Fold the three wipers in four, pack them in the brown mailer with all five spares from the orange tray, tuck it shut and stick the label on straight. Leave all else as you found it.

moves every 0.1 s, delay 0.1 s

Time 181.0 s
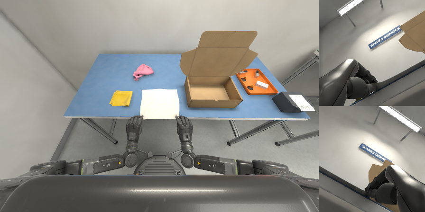C557 R528642320485526595500404526000t514547624i523551626m503547626r487547621l472549609e603618250 L473643320514527595500596473000t515455625i522448626m504455624r487452622l472451609e399618248 E500554

L500499501m502509495
R500494503497499500500 L500494502497500500500
R500488505493499500500 L500487504494500500500
R500482508490500500500 L500481506491500500500
R500480509489500500500 L500479508489500500500
R499477510488500500500e513488506 L500477509488500500500
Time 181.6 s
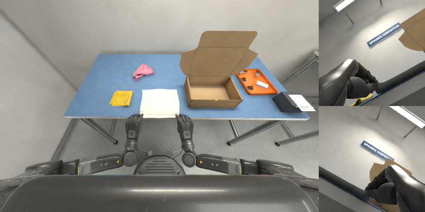C557 R528639322484533593500406534000t514547624i523552626m503547626r487547621l472549609e606616250 L473639322514533593500594466000t516454624i523447626m504457624r487453622l472451609e397616248 E500554

R500475510487500500500 L500475509487500500500
R500473512485500500500 L500473511485500500500e489488509
R500473513484500500500 L500473512484500500500t505460475e490488512
R500472514483500500500 L500471514484500500500e493489515
R499472514483500500500 L500472514483500500500e495489517
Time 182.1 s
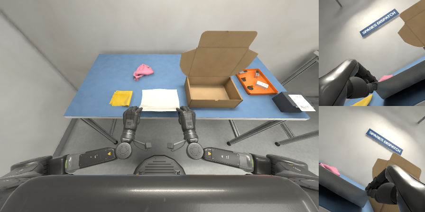C557 R528628326485554583500416555000t514547624i523552626m503547626r487547621l472549609e611610253 L473628326514554583500584445000t516453624i523446627m504457623r487453622l472451609e391611251 E500554

R499472514483500500500 L499471515483500500500e497489522
R499471515482500500500 L499470515482500500500e499487528
R500470515481500500500 L499469516481500500500m501507496e501485532
R499468516481500500500 L499468516481500500500e504483536
R499466515481500500500 L498467515481500500500e506480538
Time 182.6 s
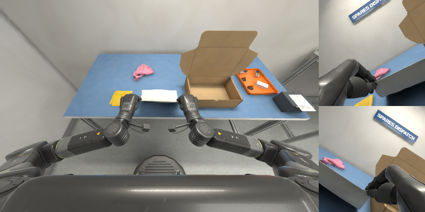C557 R527616332484574565500434575000t514548624i523552626m503547626r487547621l472549609e612604265 L473615332514574566500566425000t515450623i523446627m504458623r487453622l472451609e390604262 E500554

R497464515481500500500 L497464514481500500500e507477540
R496461514481500500500 L495461514481500500500t506464477e508472540
R494460514480500500500 L493460514480500500500e508470538
R492459512482499500500 L492459512482500500500e508469533
R490461509484499500500 L491461510484500500500
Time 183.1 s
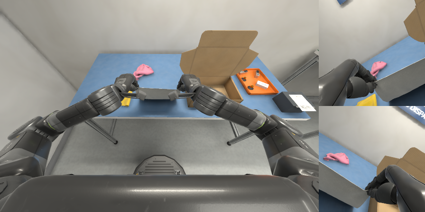C557 R526597339484592536500464593000t515549624i523552626m503547626r487547621l472549609e605594285 L471597338515592536501536407000t515450623i523446627m505457624r487453622l472451609e393592281 E500554

R490465505487500499500 L490465505487500500500
R488467502489500499500e479471530 L488467502489500500500
R487471500492500500500e486466524 L487471500492500500500
R486474499494500500500e490465520 L486474500494500500500
R487478499495500500500e491468516 L486478499495500500500e492480502
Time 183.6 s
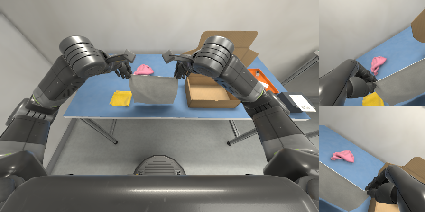C557 R520580341485598515499485599000t515549624i523552626m503547626r487547621l472549609e594580301 L466580341515598515500516401000t515449623i523446627m505457624r487453622l472451609e395580291 E500554

R487481500496500500500e492471513 L486481500496500500500e488477499
R492488500e495480508 L490487500e490482498
R497494499 Le494492498
hold
hold
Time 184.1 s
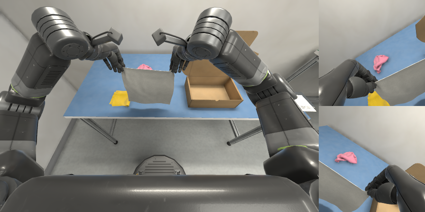C557 R515573341485598510499490600000t515549624i523552626m503547626r487547621l472549609e591568306 L461573341515598510500510401000t515449623i524446627m505457624r487453622l472451609e392572291 E500554

hold
hold
B500502500
B500507500
B500516500
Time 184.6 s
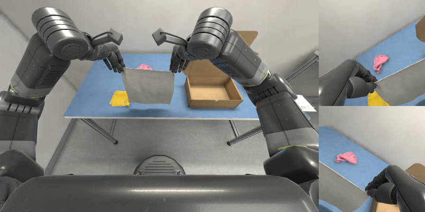C557 R515573341484598510499490599000t515549624i523552626m503547626r487547621l472549609e591568306 L461573341515598510500510401000t515449623i524446627m505457624r487453622l472451609e391572290 E500554

R498499499 B500525500
B500534500
B500541500
B500548500
B500554500
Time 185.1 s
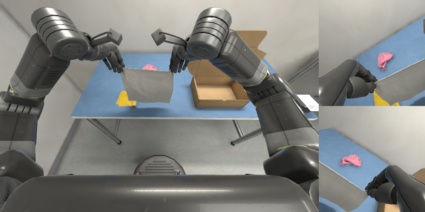C557 R515573341484598510499490599000t515549624i523552626m503547626r487547621l472549609e590568306 L460573341515598510500510401000t515449623i524445627m505457624r487453622l472451609e390572290 E500554

B500559500
B500563500
B500565500
B500568500
B500568500
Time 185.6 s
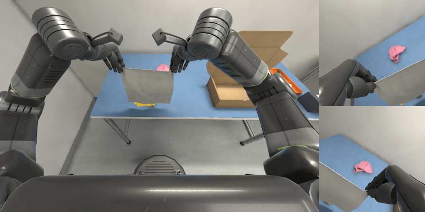C557 R515573341484598510499490599000t515549624i523552626m503547626r487547621l472549609e591568306 L461573341515598510500510401000t515449623i524445627m505457624r487453622l472451609e391572291 E500554

B500568500
B500566500
B500562500
B500559500
B500553500
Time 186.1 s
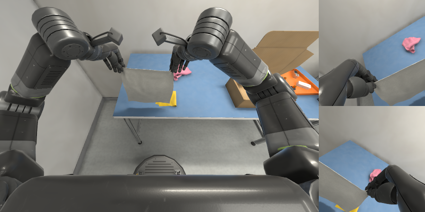C557 R515573341485598510499490599000t515549624i523552626m503547626r487547621l472549609e591568306 L461573341515598510500510401000t515449623i524445627m505457624r487453622l472451609e392572290 E500554

B500548500
B500541501
B500534501
B500525500
B500516500
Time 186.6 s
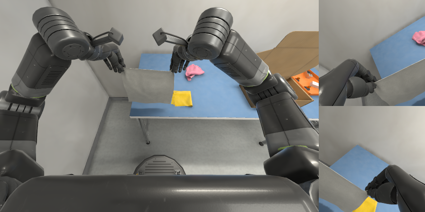C557 R516573341485598510499490599000t515549624i523552626m503547626r487547621l472549609e592568306 L461573341515598510500510401000t515449623i524445627m505457624r487453622l472451609e393572291 E500554

B500508500
hold
hold
hold
hold
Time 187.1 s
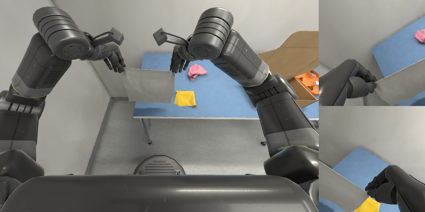C557 R515573341484598510499490599000t515549624i523552626m503547626r487547621l472549609e591568306 L461573341515598510500510401000t515449623i524446627m505457624r487453622l472451609e392572291 E500554

L499499499
hold
hold
hold
hold
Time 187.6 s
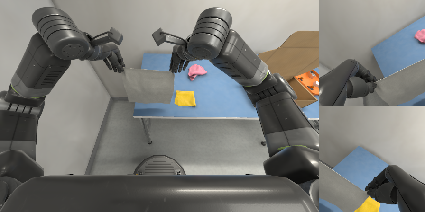C557 R515573341485598510499490599000t515549624i523552626m503547626r487547621l472549609e591568306 L461573341515598510500510401000t515449623i524446627m505457624r487453622l472451609e392572291 E500554

hold
R498503493e503496500 L498503493
R496507488499500500500e504491500 L496507488499500500500
R494510485e504488500 L494510485
R494511486499501500500e504488500 L494511486499500500500
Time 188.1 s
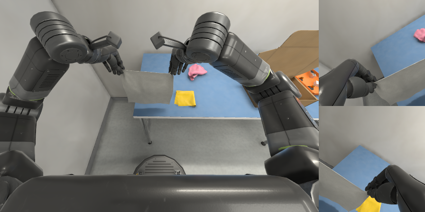C557 R514574339484598509499490600000t515549624i523552626m503547626r487547621l472549609e592567306 L460574338515598510500510400000t515449623i524445627m505457624r487453622l472451609e390573289 E500554

R495514489e504489499 L495514489499500500500
R496516492499500500500e506492498 L497516492
R499519497e504499497 L499519497
R500521501499500500500 L500521502
R501521507 L500520508
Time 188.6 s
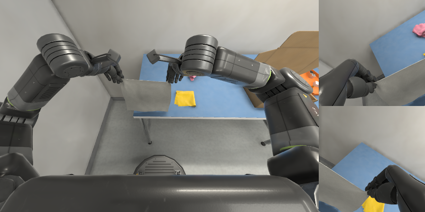C557 R512583335485599508500492600000t515549624i523552626m503547626r487547621l472549609e594563306 L458583335515598509500509400000t515449623i524445627m505457624r487453622l472451609e386577283 E500554

R501518512 L500517512
R501512518501500500500 L501512517
R501509523 L501509522501500500500
R501507527 L501507527
R501507529501500500500 L500507529502500500500
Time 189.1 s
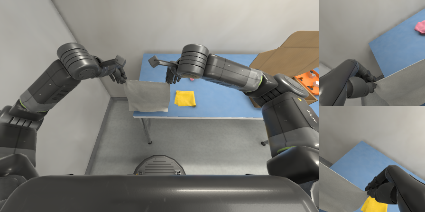C557 R512591343485599508500492600000t515549624i523552626m503547626r487547621l472549609e595567304 L458591343515599509500509400000t515449623i524445627m505457624r487453622l472451609e387581282 E500554

R501507529502500500500 L501507529
R501509527 L500509527
R500512524 L501511525
R501514524 L500514524
R501516523 L500516523
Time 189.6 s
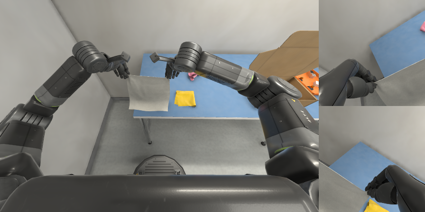C557 R512595356485598509500490600000t515549624i523552626m503547626r487547621l472549609e593570305 L458595356515598510500510400000t515449623i524445627m505457624r487453622l472451609e391583285 E500554

R501518522 L501518522
R500519521 L501518521
R501518520 L501518520
R501517518 L500517519
R501517517 L500517517
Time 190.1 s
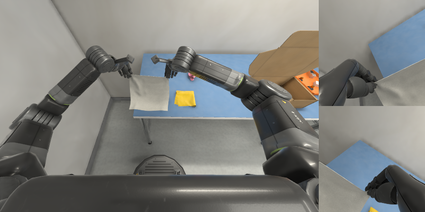C557 R512605368485598509500490600000t515549624i523552626m503547626r487547621l472549609e590574305 L458605368515598510500510400000t515449623i524445627m505457624r487453622l472451609e396586287 E500554

R500517516501500500500 L500517516501500500500
R501517515502500500500 L500517515502500500500
R501516514 L501516514503500500500
R501515513502500500500 L501515512e505503502
R500514512503500500500 L500514512502500500500
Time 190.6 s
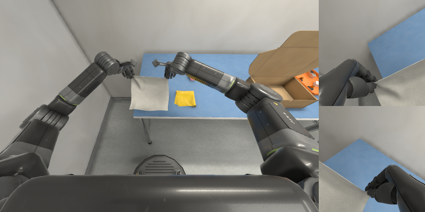C557 R512614376485598511499489599000t515549624i523552626m503547626r487547621l472549609e587578305 L458614376515598512500512401000t515449623i524445627m505457624r487453622l472451609e399589288 E500554

R501514510 L500513511502500500500
R501513509502500501500 L501512509502500500500
R501510507 L501510507502499500500
R500505504501500500500 L500505504
L500502500501500500500
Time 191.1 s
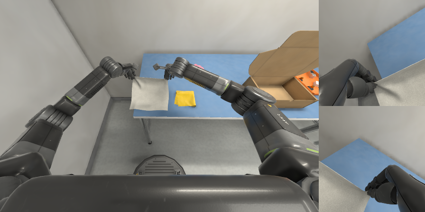C557 R512621381485598514499486599000t515549624i523552626m503547626r487547621l472549609e585581304 L458621381515598514500514401000t515450623i524445627m505457624r487453622l472451609e402591289 E500554

R500499499 L500499499
hold
hold
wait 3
R501498498 L501497498
R501497498
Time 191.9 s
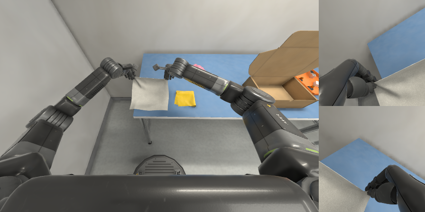C557 R512621382485598514499486599000t515549624i523552626m503547626r487547621l472549609e584581304 L458621382515598515500515401000t515449623i524446627m505457624r487453622l472451609e402592289 E500554

L501497498
hold
hold
hold
R500496494502500500500 L500496494502500500500
R500493488504500500500 L500493489503500500500
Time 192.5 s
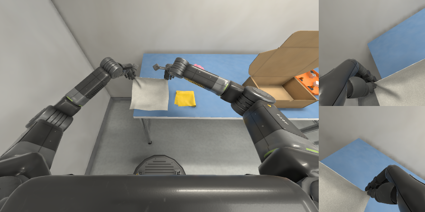C557 R512621381485598514499485599000t515549624i523552626m503547626r487547621l472549609e585581304 L458621381515598515500515401000t515449623i524446627m505457624r487453622l472451609e402591289 E500554

R500491483505501501500 L499491485505500500500
R500491481506501501500e511501495 L499490483505500500500
R500492480506500500500 L499492482506500500500
R500493479507500500500 L499493481506500500500
R499495477507500500500 L499495479507500500500
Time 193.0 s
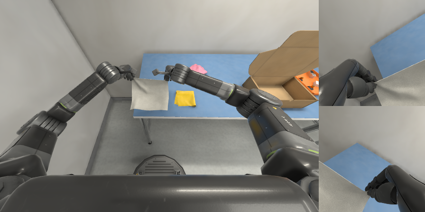C557 R511617374485596524500476597000t515549624i523552626m503547626r487547621l472549609e589582302 L458617374515596523500524403000t515450623i524446627m505457624r487453622l472451609e397593284 E500554

R499498475508500500500 L499497477508500500500
R499501474508500500500 L499501475509500500500
R500505473509500500500 L499505475509500500500
R499508472509500500500 L499508474509500500500
R499511472509500500500e506514488 L499510474509500499500e488508473
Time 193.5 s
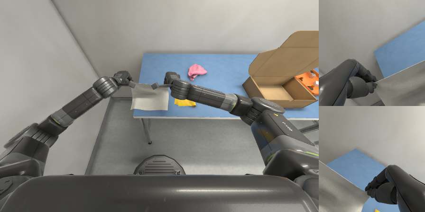C557 R511617362485592537500462593000t515549624i523552626m503547626r487547621l472549609e594587297 L457617364515592537500537407000t515450623i524446627m505457624r487453622l472451609e391597274 E500554

R499512473509500500500 L499512475509500499500
R500514474509500500500 L499513476509500500500
R500515476510500500500 L499515477510500500500
R499516478510500500500 L499516478510500500500
R499517479509500500500 L499518480509500500500
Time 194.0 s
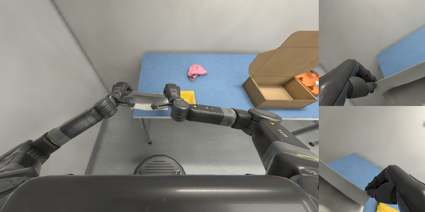C557 R510624350484584551500448585000t515549624i523552626m503547626r487547621l472549609e596595291 L456624352515585551500552414000t515450623i524446627m505457623r487453622l472451609e387602260 E500554

R499519481508500500500e499514487 L499518481508500500500
R500519483507500500500e499512489 L500518483507500500500
R500517486506500500500 L501517485506500500500
R501517487504500500500 L501517488504500500500
R501515489503500500500 L500516490504500500500
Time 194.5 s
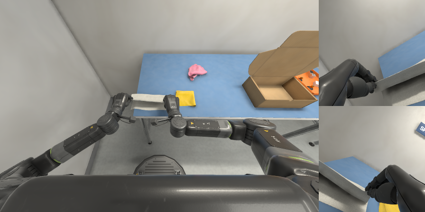C557 R510632342484577561500438578000t514549624i523552626m503547626r487547621l472549609e596603285 L456632344515578561500562421000t515450623i524446627m505457623r487453622l472451609e388608246 E500554

R501514491503500500500 L500514492e503505488
R500513493 L500512493502500500500e503504490
R500507496 L500507496e501502495
Le501501497
R501500500
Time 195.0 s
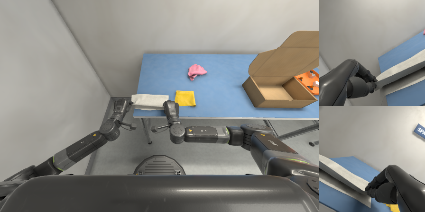C557 R510638339484575564500435576000t514549624i523552626m503547626r487547621l472549609e596606281 L456638341515576564500564423000t515450623i524446627m505457623r487453622l472451609e389610240 E500554

hold
R501500500
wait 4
R501500501
R501500502 L500500501
hold
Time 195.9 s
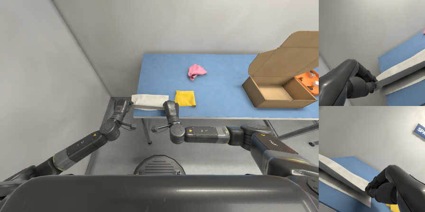C557 R510639339485576564500436576000t514549624i523552626m503547626r487547621l472549609e596607281 L456638341515576564500564423000t515450623i524446627m505457623r487453622l472451609e389611240 E500554

hold
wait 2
R501500499 L500499497
R501500498t506537477i495474487m502488493 L500500495i495527487
Rt504525486i496481491m502495495r500504501l499504500 Lt504476487i496519492m500501498r500496500l499496501
Rt502501497i498497497m501509499r500508500l499510501 Lt501501498i497504497m499491502r500492500l500492501
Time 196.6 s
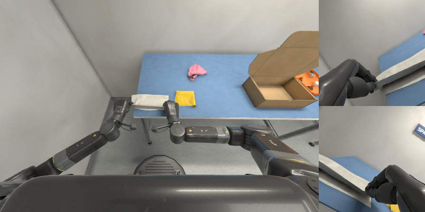C557 R510639339484576564500436576000t515549624i523552626m503547626r487547621l472549609e596607281 L456639341515576564500564423000t515450623i523446627m505457623r487453622l472451609e389611240 E500554

Rt500482501i498509499m500516501r499518502l500515500 Lt500519501i499495498m499481502r500482502l500487500
Rt499478502i499511500m500514500r500514500l500511500 Lt500523501i500492498r500487500l501486499
Rt499476502i498509498m500514500 Lt499525502i498492498m500482503r501492499l500491499
Rt500491500i499504499m500504499l501504500 Lt500511501i499494500m500491501l500495500
Rt500499500i499500499 Lt500501501m500496501r500499500
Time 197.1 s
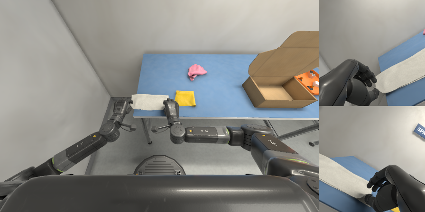C557 R510639339485575564500435576019t515530624i522565626m504564625r487564622l471564609e596607281 L456639340515576564500564424017t515470624i522437625m504439625r487436622l472435609e389611239 E500554

R500500499m500498500 L501499499i500501501
R501499497 L500499497t500497500i500501500
R502499494 L499498494m500501500
R504498490 L497497490
R505497486 L496497486
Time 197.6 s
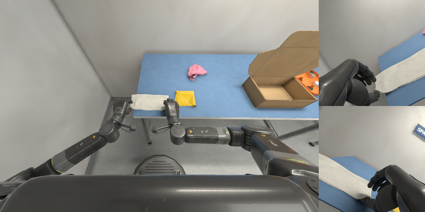C557 R510638338485575564500435576021t515529624i521565625m504564625r487565622l473567609e596607280 L456639339515576564500564423021t515471624i521436625m504435626r487435622l472433609e389610239 E500554

R506494482e507499495 L494494483
R507491481e508498495 L493490482
R508485481e509497496 L494484481
R507482483e508497496 L495482483
R504486489 L497486489
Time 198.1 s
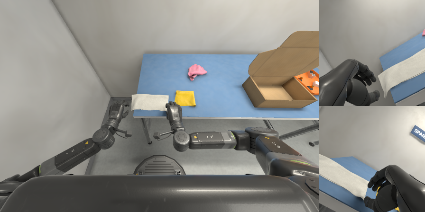C557 R513635330484575564500435576021t515529624i521565625m504564625r487565622l473567609e600606277 L453635331515576564500564424020t515471624i521436625m504436626r487435622l472433609e384605233 E500554

hold
R500499501
hold
hold
hold
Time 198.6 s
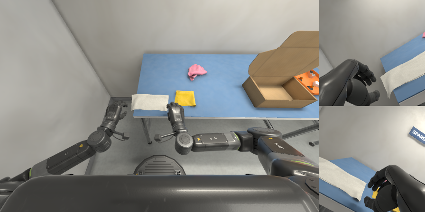C557 R514631327485575564500435576021t515529624i521565625m504564625r487565622l473567609e601606277 L452631328515576564500564424020t515471624i521436625m504436626r487435622l472433609e381602232 E500554

B501500500
B509501500
B523502500
R501501503500500500500 B535503500
B536504500
B526503500
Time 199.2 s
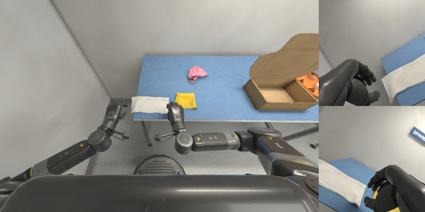C557 R514631328485575564500435576021t515529624i521565625m504564625r487565622l473567609e601606279 L452631330515575564500565424020t515471624i521436625m504436626r487435622l472433609e381603234 E500554

hold
hold
hold
hold
hold
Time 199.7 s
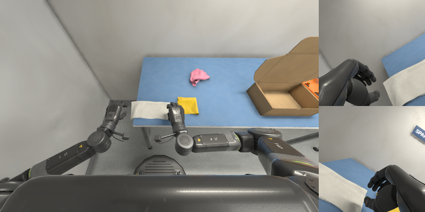C557 R514631326484575564500435576021t515529624i521565625m504564625r487565622l473567609e601606276 L452631328515575564500565424020t515471624i521436625m504436626r487435622l472433609e381602231 E500554

hold
hold
hold
R500499499
hold
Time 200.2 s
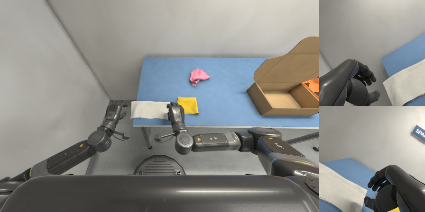C557 R514631327485575564500435576021t515529624i521565625m504564625r487565622l473567609e601606277 L452631328515576564500564423020t515471624i521436625m504436626r487435622l472433609e381603232 E500554

hold
Le503503496
Le508510488
Le514516481
Le518518478
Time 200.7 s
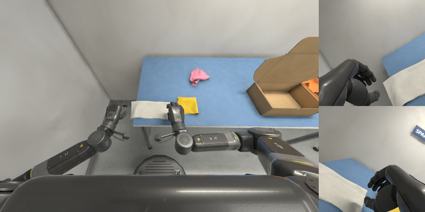C557 R514631327485575564500435576021t515529624i521565625m504564625r487565622l473567609e601606277 L452631328515576564500564423020t515471624i521436625m504436626r487435622l472433609e383604230 E500554

Le520518478
Lt500501500i500499500m500498500r500498500l500499500e521517479
R504498501498500500500 L498500501501502501500t500507500i500493500m500493500r500493500l500493500e511508484
R507495501497500500500 L494500502502506501500t500513500i500488500m500488500r500489500l500488500e496494492
R510492502495500500500 L490500502502510502500t500513500i500487500m500487500r500488500l501488500e484483498
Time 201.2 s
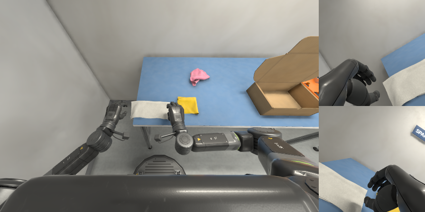C557 R515631327485576564500436577021t515529624i521565625m504564625r487565622l473567609e601605277 L452631328516575564499565424024t515473624i521434625m504433626r487433622l472431610e391612220 E500554

R512492502494500500500 L488500502502512502500l501492500e480480499
R514490502493500500500 L487500503503513502500e483481498
R516490501492500500500 L487501503504514502500e487485497
R518488502492500500500 L487501503505515502500r500499500
R519489502492500500500 L488502503505516501500
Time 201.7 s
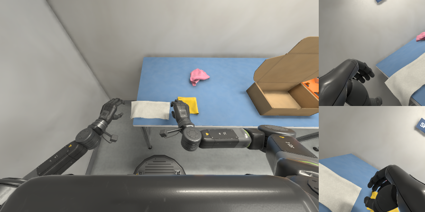C557 R521627327485582555500444583021t515529624i521565625m504564625r487565622l473567609e608600277 L446631329526573563482568429050t515485624i521421625m504420626r487421622l473418610e383603219 E500554

R521487503492500500500 L489501504505516501500
R522488503491500500500 L491502504505517500500
R523488503491500500500 L493502505505517500500
R524488503491500499500 L495503505505517500500
R525487503491500499500e520471492 L497504505506518499500
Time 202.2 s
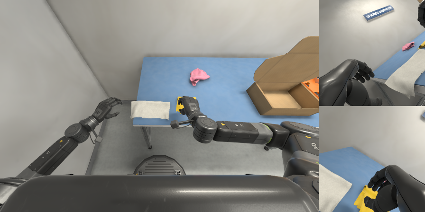C557 R529622327485588544500455589021t515529624i521565625m504564625r487565622l473567609e617590275 L442632330540568561465573441050t515486624i521421625m504420626r487420622l473418610e384604218 E500554

R525487503491500500500e520470490 L499505504506518498500
R526487503492500500500e519471487 L501506505506518497500
R526488503492500499500e518473486 L502508505506517497500
R527488503492501499500e516474485 L503510505505517495500
R526489504492501499500e515475485 L505511505505517494500
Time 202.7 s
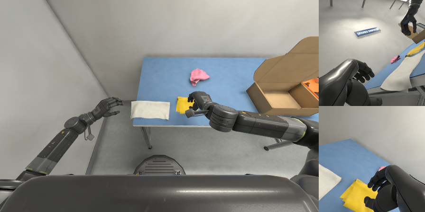C557 R543616328486594530499470595021t515529624i521565625m504564625r487565622l473567609e627576269 L442635333561560551451580464050t515486624i521421625m504420626r487420622l473418610e388610228 E500554

R526489504493500499500 L506512506505516494500
R526490504494500499500 L507513506505516494500
R525490503494500499500 L508513505504515493500
R524491503494501499500 L509513505503514493500
R522491503495500499500 L510513504503513493500
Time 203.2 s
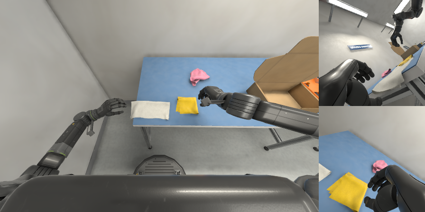C557 R556611329488597519500481598021t515529624i521565625m504564625r487565622l473567609e633565261 L445641334579549537454587485050t515486624i521421625m504420626r487420622l473418610e395615244 E500554

R521492502495500499500 L510512504503512493500
R518493502496500499500 L509511504503511494500
R516494502496501499500 L509510504503510495500
R511495501498500499500 L507507503502507497500
hold
